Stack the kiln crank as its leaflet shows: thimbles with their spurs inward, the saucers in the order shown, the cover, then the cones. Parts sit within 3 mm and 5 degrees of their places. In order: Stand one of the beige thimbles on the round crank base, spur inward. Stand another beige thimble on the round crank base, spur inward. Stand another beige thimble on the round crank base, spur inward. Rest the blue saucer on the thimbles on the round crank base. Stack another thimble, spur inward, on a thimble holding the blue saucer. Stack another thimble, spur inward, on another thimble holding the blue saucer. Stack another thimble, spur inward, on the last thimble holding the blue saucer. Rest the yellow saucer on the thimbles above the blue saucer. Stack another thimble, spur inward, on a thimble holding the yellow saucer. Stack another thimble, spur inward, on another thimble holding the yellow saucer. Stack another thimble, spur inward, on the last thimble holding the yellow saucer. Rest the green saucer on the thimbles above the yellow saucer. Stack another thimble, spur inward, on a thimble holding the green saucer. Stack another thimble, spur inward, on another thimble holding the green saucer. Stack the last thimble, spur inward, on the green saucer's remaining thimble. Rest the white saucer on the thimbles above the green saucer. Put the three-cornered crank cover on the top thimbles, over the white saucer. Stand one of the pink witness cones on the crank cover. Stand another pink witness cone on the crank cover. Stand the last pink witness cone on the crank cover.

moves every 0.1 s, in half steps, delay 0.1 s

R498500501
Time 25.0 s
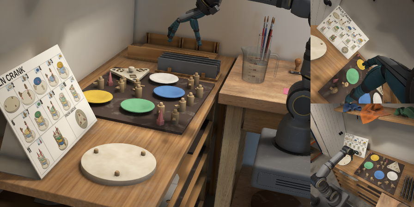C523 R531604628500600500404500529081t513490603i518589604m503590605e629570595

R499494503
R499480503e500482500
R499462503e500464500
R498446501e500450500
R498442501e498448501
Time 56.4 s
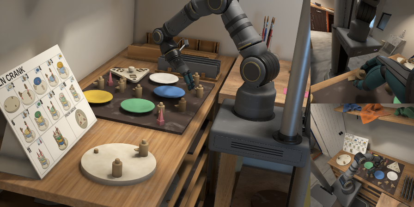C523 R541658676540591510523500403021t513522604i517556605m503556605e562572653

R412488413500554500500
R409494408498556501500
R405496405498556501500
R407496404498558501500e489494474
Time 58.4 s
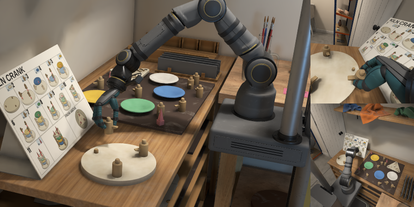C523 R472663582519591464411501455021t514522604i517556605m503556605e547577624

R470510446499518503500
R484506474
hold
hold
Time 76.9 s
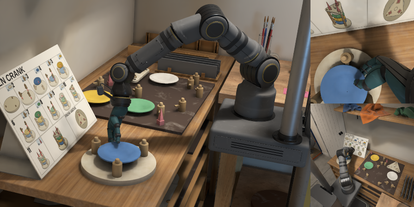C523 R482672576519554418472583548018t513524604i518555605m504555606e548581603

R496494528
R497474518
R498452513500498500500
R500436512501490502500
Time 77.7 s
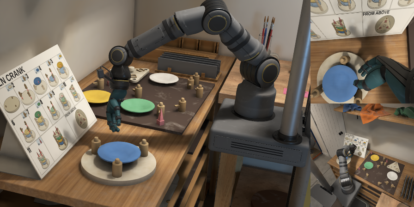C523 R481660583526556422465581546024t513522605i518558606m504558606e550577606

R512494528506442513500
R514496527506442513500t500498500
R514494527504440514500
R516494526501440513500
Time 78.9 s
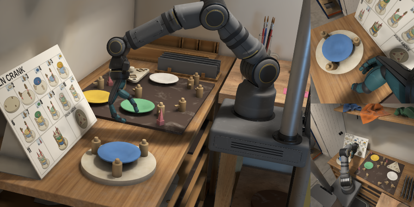C523 R491658599567571478426565483039t513513605i518565606m504565606e550576613

R518494526489440509500
R518494526488440507500
R517496527488442507500
R518496526487442506500
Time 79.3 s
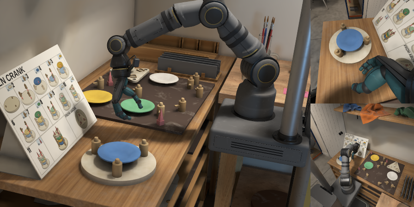C523 R494657604567574498434559453039t513513605i518565606m504565606e549575616

R519496528487442506500
R519496528486442504500
R519496528487442501500
R519496528487442498500
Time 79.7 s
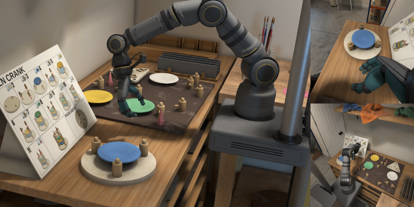C523 R497657610561577518457551425039t513513605i518565606m504565606e549575620

R519496528487440498500
R519496528486442497500
R519498528486442497500
R519498528487442494500
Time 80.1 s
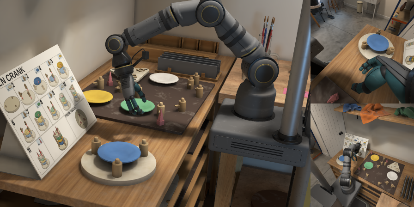C523 R500656614554579531484545412039t513513605i518565606m504565606e548576622

R519496528489440493500e492510498
R520496530489442490500e492508495
R520496530489442490500
R520496530491442489500
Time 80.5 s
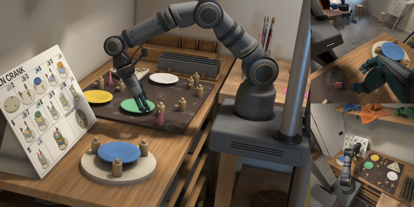C523 R503656620543580542518538409039t513513605i518565606m504565606e546578622

R520498530491442489500
R519498528493442488500
R520496530494442487500
R520496530496442486500
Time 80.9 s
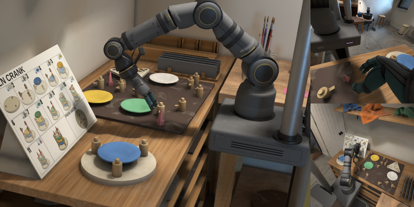C523 R507656626530580552555530422039t513513605i518565606m504565606e546578622

R522496529498442485500
R519498528499442487500
R520498530501440486500
R520496530502440487500
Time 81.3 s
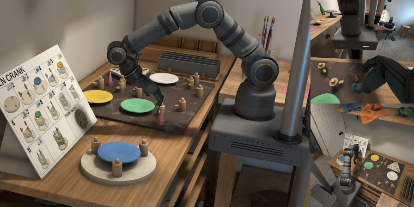C523 R510655630519579559579524443039t513513605i518565606m504565606e547577621

R522496529503442486500
R522498529503442486500
R524504528505440485500
R527510526508438486500
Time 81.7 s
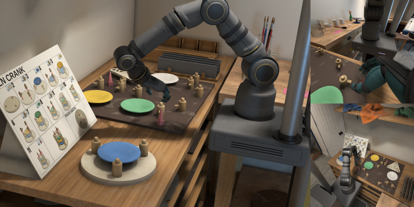C523 R513655636503577564596517476039t513513605i518565606m504565606e550574619

R531516524509436488500
R532522523512434488500
R533526520513434490500
R533526520513436490500
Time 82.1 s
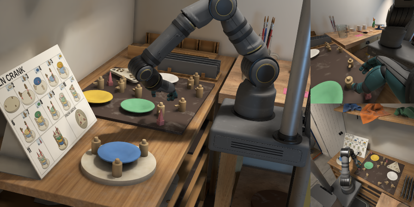C523 R517657640483574565598509515039t513513605i518565606m504565606e555570617

R530524519511442491500
R524518516509454495500
R516512511505470497500e516492488
R508506505503484498500e510496489
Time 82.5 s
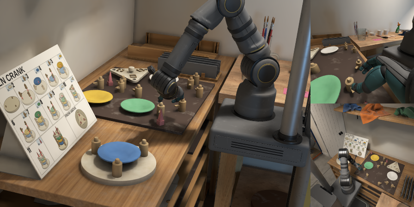C523 R522662643464571560586502550039t513513605i518565606m504565606e560567616

hold
hold
hold
hold
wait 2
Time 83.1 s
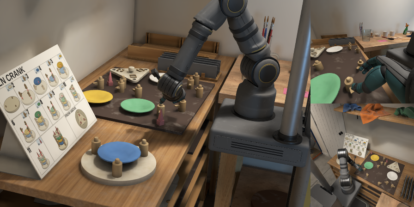C523 R523663643460571558583500556039t513513605i518565606m504565606e561566614

R490518515
R482536528500498500500
R476552538
R473554537
R481544530
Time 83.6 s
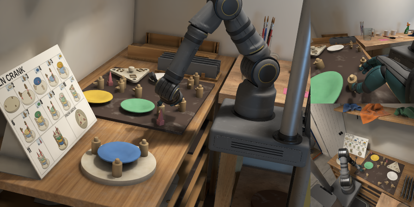C523 R520669648460571558582500557039t513513605i518565606m504565606e554571614

R486530520
R495514510
hold
hold
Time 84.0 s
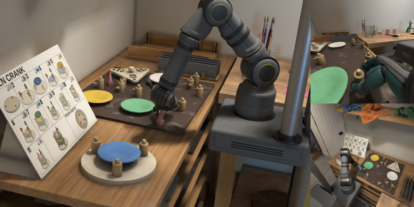C523 R517674651460571558582500557039t513513605i518565606m504565606e551574614

Rt500503500i500497500m500497500
Rt500509500i500491500m500491500
Rt500512500i500487500m500487500
Rt500512500i500487500m500488500
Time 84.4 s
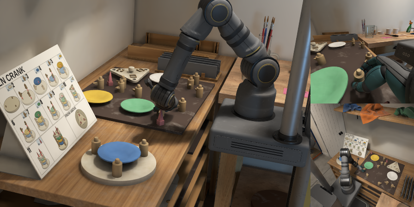C523 R517674651460571558582500557029t513518605i518560606m504560606e551574614

Rt500502500i500496500m500499500
Rt500507498i499497498m500498498
Rt501514496i499494497m500497497
Rt501518494i499490496m500494497
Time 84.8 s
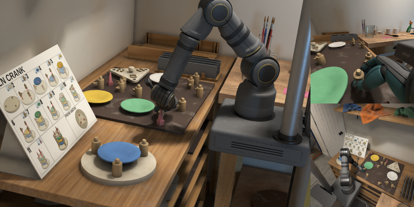C523 R517674651460571558582500557023t513520605i518556606m503556606e551574614

hold
Rt501517495i499488497m500493498
hold
hold
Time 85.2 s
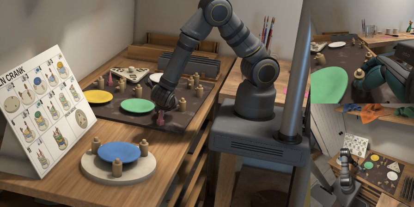C523 R517674651460571558582500557022t513522604i517556605m503556605e551574614

R500472500
R499444498
R501416495500504500500
R507410489500512500500
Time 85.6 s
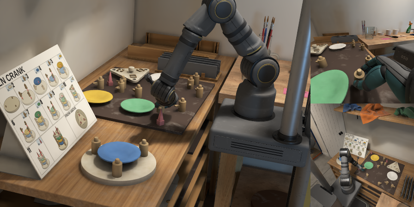C523 R517668651460571558582500557022t513521604i517555606m503556605e554571615

R514428473500530500500
R521454457500546500500
R524480443500558500500
R527494437500566500500
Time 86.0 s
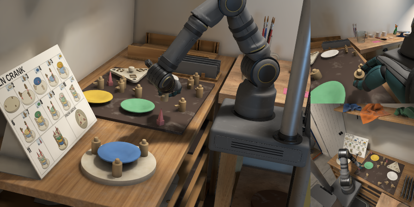C523 R520656645471571565592501540022t513521604i517555606m503556605e561566616

R529500436502570499500
R526500435501570497500
R513500433499570498500
R499500433500570500500
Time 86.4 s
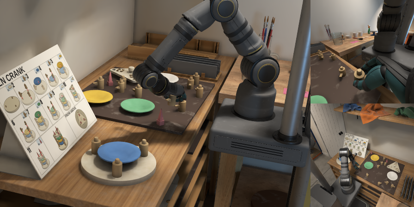C523 R526656634500570571600500500022t513521604i517555606m503556605e555571615

R477500432500572500500t500517495
R461500432500572500500
R450500432500572500500
R447500432500570500500
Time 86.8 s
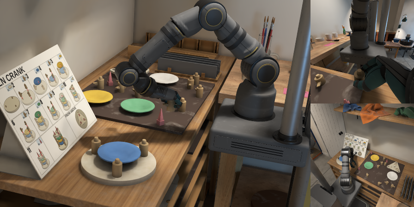C523 R522655619533571563588500453021t512521604i517555606m503556605e545580615

R448500433500570500500
R448500433498572501500e466548506
R449502435498572501500
R449500435500572500500
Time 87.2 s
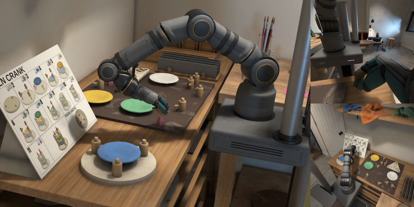C523 R514655606556571543561500421021t512521604i517555606m503556605e539589616

R449500435500572500500
R449500435500572500500
R451500434500572500500
R451500431498572501500
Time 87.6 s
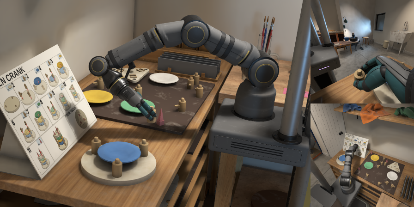C523 R506655595568571520527501404021t512521604i517555606m503556605e536592618

R452500424498572501500
R453500414498572501500
R454500401500570500500
R459500389499570498500e519472477
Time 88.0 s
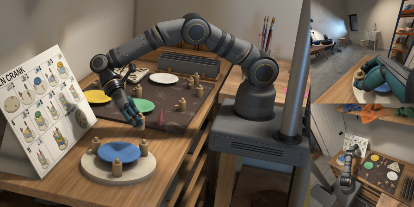C523 R498655580569571490485500401021t512521604i517555606m503556605e537591619

R459500382500570500500
R460500379500568500500
R462500383500566500500
R464500391500562500500
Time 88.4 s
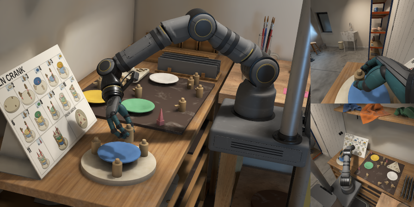C523 R490655558560571463447500415021t512521604i517555606m503556606e541586615

R472500414500550500500
R481500441500536500500
R490500471
hold
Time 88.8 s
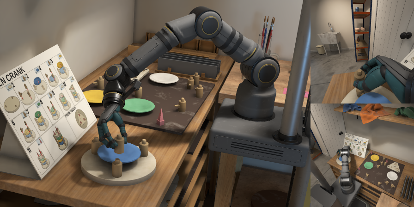C523 R485655542548571448426501433021t512521604i517555606m503556606e544583610

hold
R501500502499502503500
R501500502
hold
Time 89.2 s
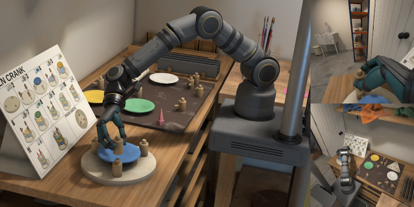C523 R485655542546571447424500435021t512521604i517555606m503556606e544583609

hold
R499508503501500502500
R501518502504502502500
R501526502
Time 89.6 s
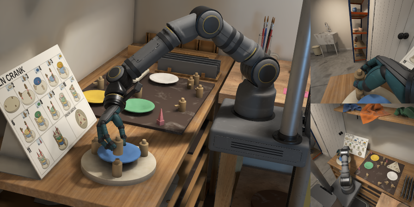C523 R485656542545571447424499435021t512521604i517555606m503556606e544583610

R500526500501500502500
R499524503
R499520503
R499516503
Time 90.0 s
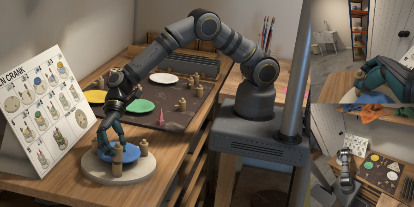C523 R485661541545572447424499435021t512521604i517555606m503556606e542585609

R501512502
R501508502
hold
hold
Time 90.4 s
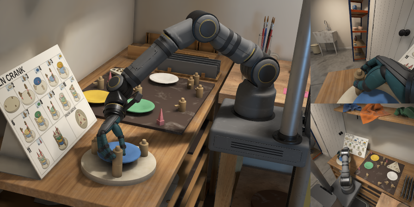C523 R485663541544572447424499435022t512521604i517555606m503556606e542586609

Rt500513497i500491498m501495499
Rt500504499i500497499m500498499
Rt500499500i500501500m500501500
Rt500499500i500501500
Rt500499500i500502500m500502500
Rt500498500i500502500m500503500
Rt500495500i500506500m500506500
Rt500496500m500504500
Rt500498500i500503500
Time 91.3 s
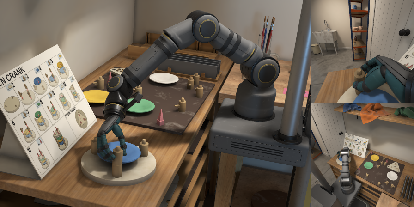C523 R485663541544572447424499435029t512518605i517559606m503560606e542586609

hold
R499492503t501499500i500501500m500502500
R501462506t501498500i500503500m501503500
R503432512501498502500e528464500
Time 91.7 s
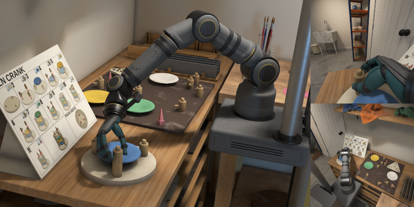C523 R485661542545572447424499435036t513515604i518564606m503564606e542585609

R510424536502494503500
R519440563504490502500t500499500
R527466596504484502500
R534488618505480504500
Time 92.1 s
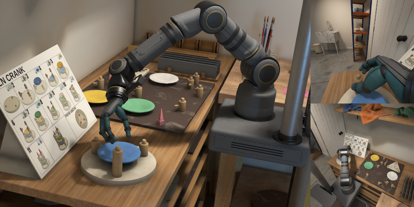C523 R487651549545574450426499432039t513514604i518565606m504565606e547579611

R538502629505478504500
R539508633506476506500
R540510632506476506500
R539510633506474506500
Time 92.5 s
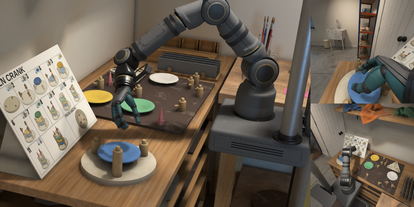C523 R494651571548577458436499423039t513514604i518565606m504565606e550574619

R539510633505476504500e505494532
R539508633503476505500
R541508634504476507500
R541508634504474507500
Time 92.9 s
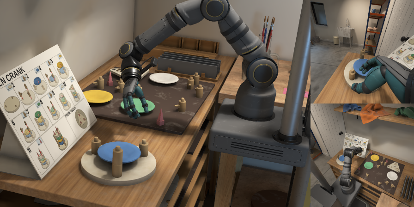C523 R500653594550580467447498415039t513514604i518565606m504565606e552572625

R541510634504474507500
R542510631504474507500
R550512629504472507500
R555512626505468509500
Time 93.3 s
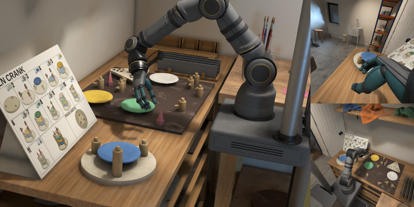C523 R508654618550583477461498408039t513514604i518565606m504565606e552572632

R562514622506464510500
R564514621504462511500e501504525
R567516618504460511500
R567516618503460512500
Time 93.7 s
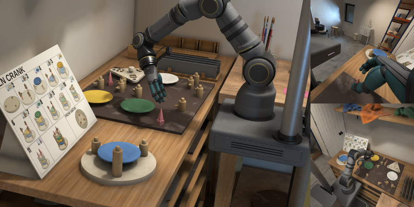C523 R519657639548587489481499402039t513514604i518565606m504565606e553573638

R565516615503462512500
R561514608503464512500
R547510586502472508500
R532508558501480506500
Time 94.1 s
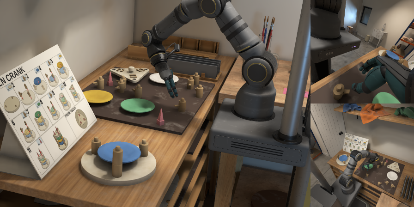C523 R530660659542591501503500400039t513514604i518565606m504565606e554573643

R516504530
R506502513501494502500
hold
hold
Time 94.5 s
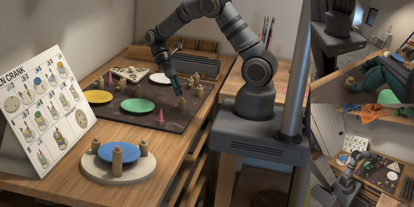C523 R533660665540591504509500400039t513514604i518565606m504565606e555574645

hold
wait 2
R507522500
R514544501
R522562501499500498500
